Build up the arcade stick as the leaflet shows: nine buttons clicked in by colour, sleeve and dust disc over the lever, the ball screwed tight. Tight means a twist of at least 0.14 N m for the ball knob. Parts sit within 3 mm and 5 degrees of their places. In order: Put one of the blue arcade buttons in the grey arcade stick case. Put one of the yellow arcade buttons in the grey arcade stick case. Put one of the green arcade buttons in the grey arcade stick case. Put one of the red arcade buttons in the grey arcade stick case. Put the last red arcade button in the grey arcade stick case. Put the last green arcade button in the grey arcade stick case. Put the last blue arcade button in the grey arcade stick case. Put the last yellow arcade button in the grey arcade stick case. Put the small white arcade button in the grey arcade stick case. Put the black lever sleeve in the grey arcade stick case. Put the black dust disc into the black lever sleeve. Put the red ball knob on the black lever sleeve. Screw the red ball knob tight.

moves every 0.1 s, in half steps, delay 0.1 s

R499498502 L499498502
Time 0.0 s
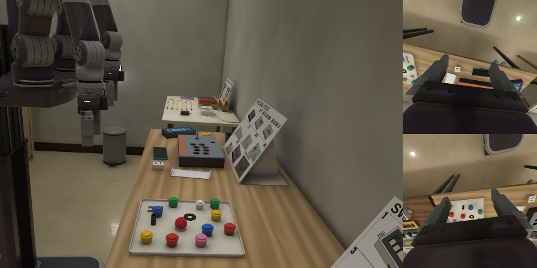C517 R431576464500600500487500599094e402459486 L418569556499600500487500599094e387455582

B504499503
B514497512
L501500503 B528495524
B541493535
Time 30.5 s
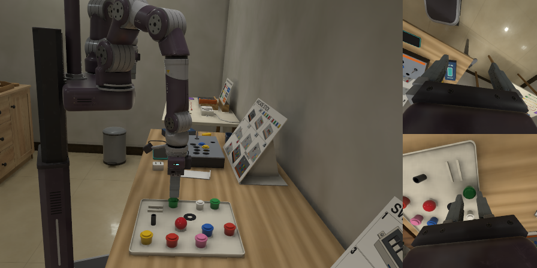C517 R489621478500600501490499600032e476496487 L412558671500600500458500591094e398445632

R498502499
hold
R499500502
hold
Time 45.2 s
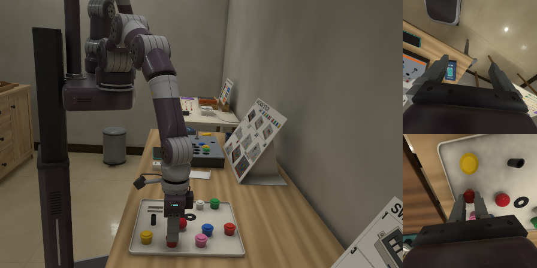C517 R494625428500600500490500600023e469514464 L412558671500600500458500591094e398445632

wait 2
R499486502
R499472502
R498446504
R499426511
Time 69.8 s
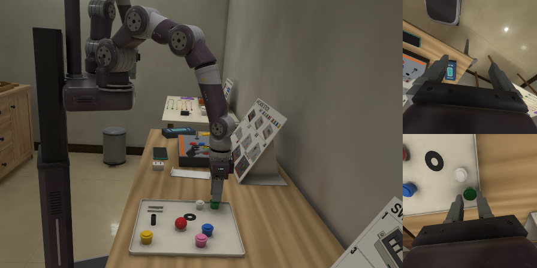C517 R522622480500600500491500600032e491505495 L412558671500600500458500591094e398445632

R497514501
hold
hold
R499498502
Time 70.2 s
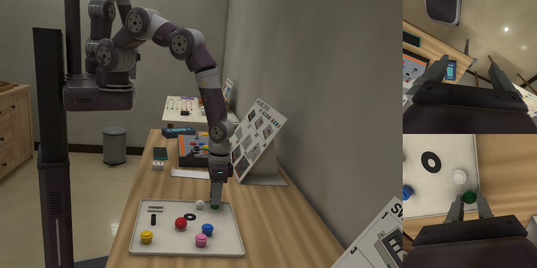C517 R522625481500600500491500600032e491507495 L412558671500600500458500591094e398445632

R499498502500500500468
hold
hold
hold
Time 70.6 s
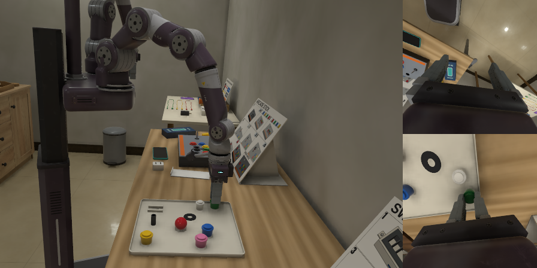C517 R522625481500600500491500600023e491507495 L412558671500600500458500591094e398445632

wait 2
R497488501
R497474501
R497452501
R497434505
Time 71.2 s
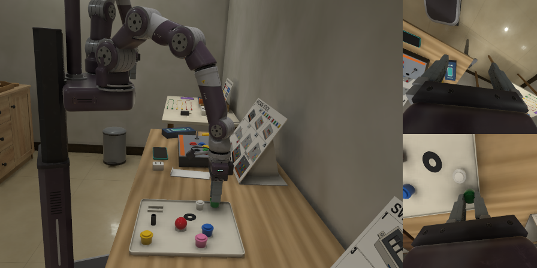C517 R522623481500600500491500600023e491505495 L412558671500600500458500591094e398445632

R495426522
R491426545
R488448572
R483472595
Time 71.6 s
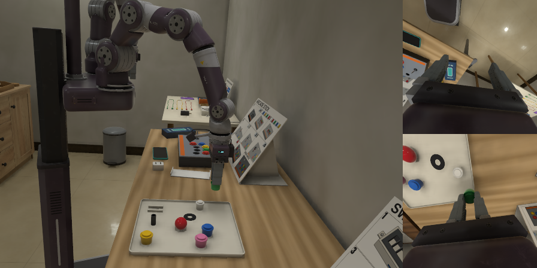C517 R521609485501600500491501600023e487492500 L412558671500600500458500591094e398445632

R482490605
R481496607
R480498609
R478498610
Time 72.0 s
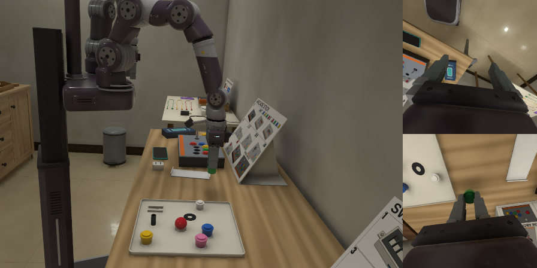C517 R518605506500600499491501600023e486486513 L412558671500600500458500591094e398445632

R479498608
R480500609
R479500611
R480498609
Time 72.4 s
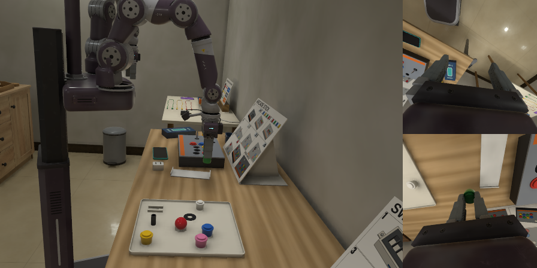C517 R514605529500600499491501600023e486484528 L412558671500600500458500591094e398445632

R480500609
R480500609
R479500608
R479502611
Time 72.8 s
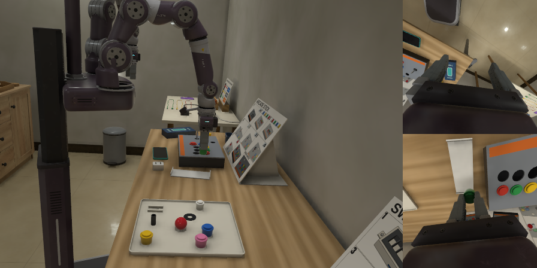C517 R510605552500600499491501600023e483484543 L412558671500600500458500591094e398445632

R480504609
R479506606
R481506598
R483506590
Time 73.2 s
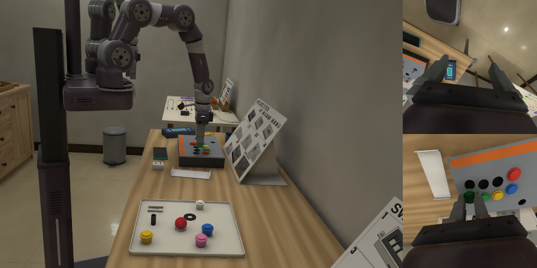C517 R506606574500600499491501600023e480487557 L412558671500600500458500591094e398445632

R486510571
R489514548
R494516526
R496518512
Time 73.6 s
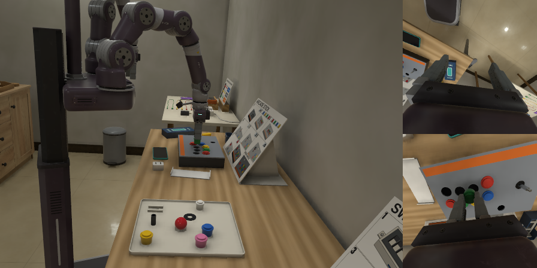C517 R503608590500600499491501600023e477491566 L412558672500600500458500591094e398445632

R497512501
hold
hold
hold
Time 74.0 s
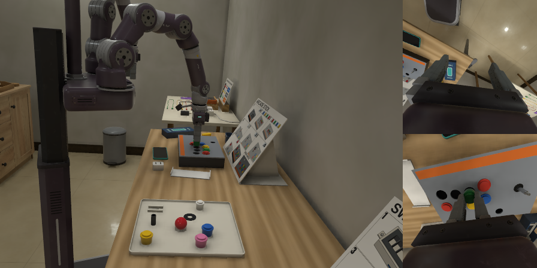C517 R502611591500600500491500600023e478493568 L412558672500600500458500591094e398445632

hold
hold
R500498496
hold
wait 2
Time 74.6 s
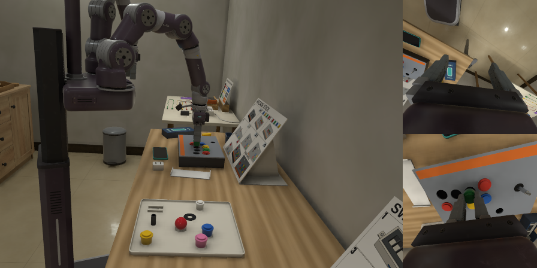C517 R503611591500600500491500600023e478493568 L412558672500600500458500591094e398445632

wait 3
R498504499
R498510499
R501512498
R501514498
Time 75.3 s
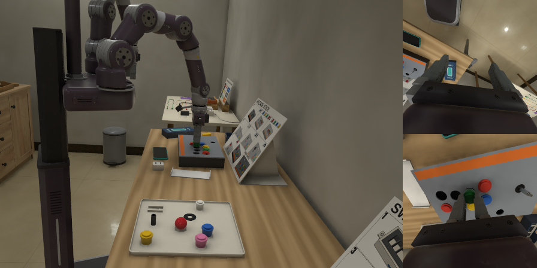C517 R502613591500600500491500600023e478494568 L412558672500600500458500591094e398445632

R499520497
R496526498
R498528499
R499528497
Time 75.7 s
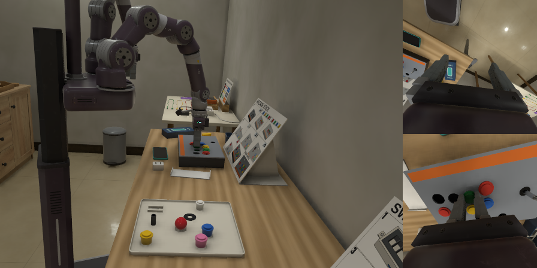C517 R503617591500600500491500600023e479498569 L412558672500600500458500591094e398445632

R499520497
R499518497
R499506497
R499496497
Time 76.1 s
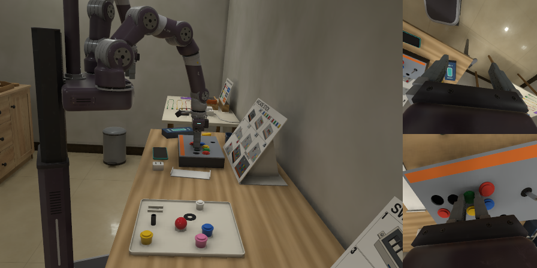C517 R503618591501600500491500600023e480500569 L411558671500600500458500591094e398445632

R499494497
hold
hold
hold
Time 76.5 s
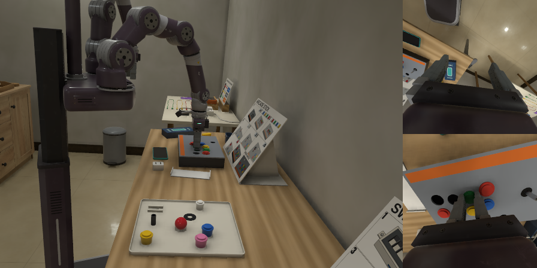C517 R503618591500600500491500600023e479499569 L412558672500600500458500591094e398445631

R499492497500500500510
R499492497500500500505
hold
R496500498
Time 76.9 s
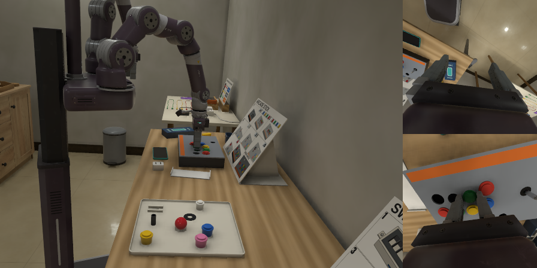C517 R503617591500600500491500600028e479499569 L412558672500600500458500591094e398445631

hold
hold
R499498497
hold
hold
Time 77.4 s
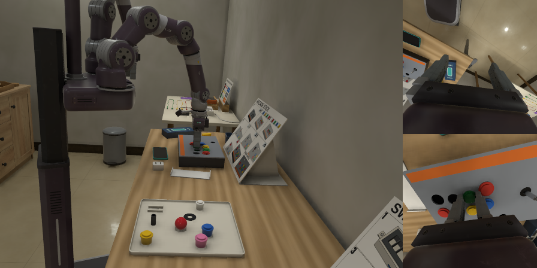C517 R503617591500600500491500600028e479499569 L412558672500600500458500591094e398445632

R499488497
R499474497
R501456489
R500444473500500500504
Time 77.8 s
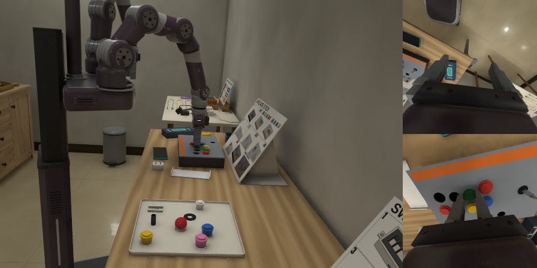C517 R503614591500600500491500600028e479497569 L412558672500600500458500591094e398445632

R503452445
R505468420
R506486400e507478438 Le500498500
R508496392
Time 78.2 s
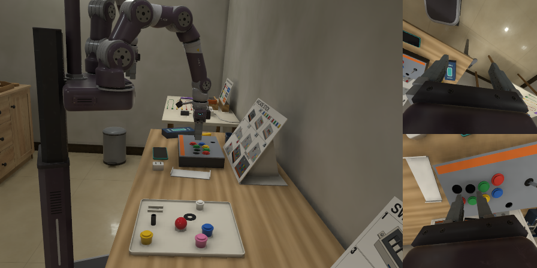C517 R504605579500600501491499600032e478487561 L412558672500600499458501591094e398445632

R508500387
R508498387
R506498386
R506500386
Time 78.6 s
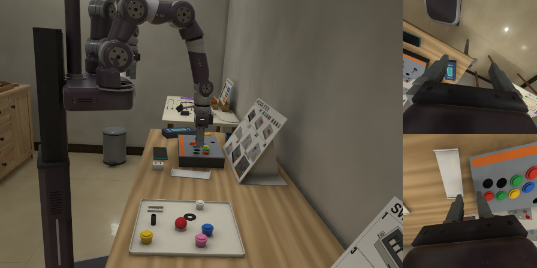C517 R506605556500600501491499600032e481484546 L412558671500600499458500591094e398445632

R506500386
R506500386
R506500386
R506500386
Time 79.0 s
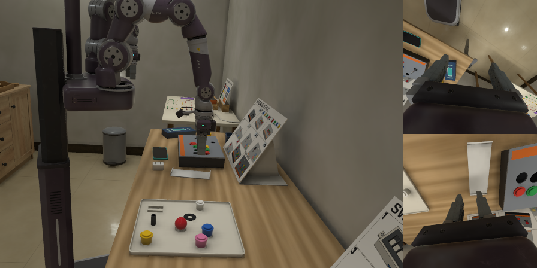C517 R508605532500600501491499600032e483483531 L412558671500600499458500591094e398445632

R508500387
R508500387
R506500386
R506498386
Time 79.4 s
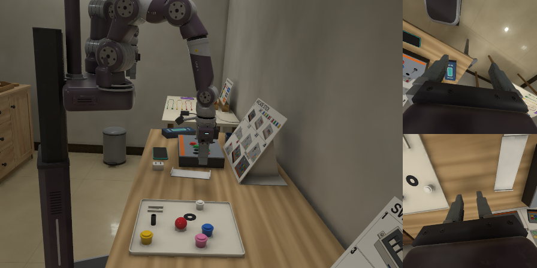C517 R510605509500600501491499600032e484484515 L412558671500600500458500591094e398445632

R506500386
R508500387
R506504386
R506508386
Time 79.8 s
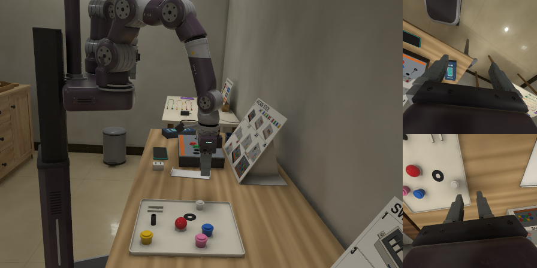C517 R512605486500600501491499600032e483486501 L412558671500600500458500591094e398445632

R507516389
R506524391
R506532395
R506536400
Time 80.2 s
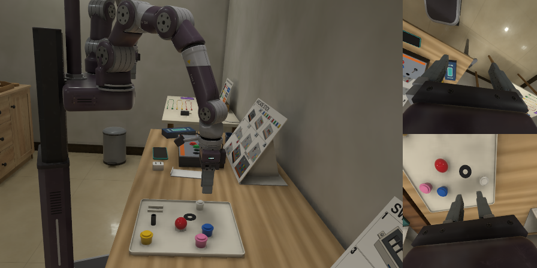C517 R514609463500600501491499600032e482494487 L412558671500600500458500591094e398445632

R505536415
R504532430
R502528452
R499528470
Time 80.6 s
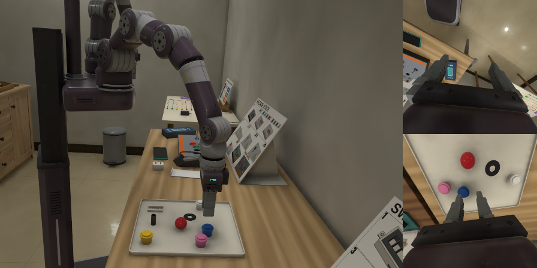C517 R515617446500600501491499600032e482506477 L412558671500600500458500591094e398445632

R500526487
R498522495
R499510497
hold
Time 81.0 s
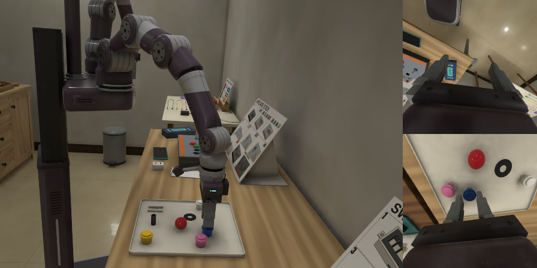C517 R516622443500600501491499600032e482513474 L412558671500600500458500591094e398445632

hold
R499498502
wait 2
R499498502
R498498504
hold
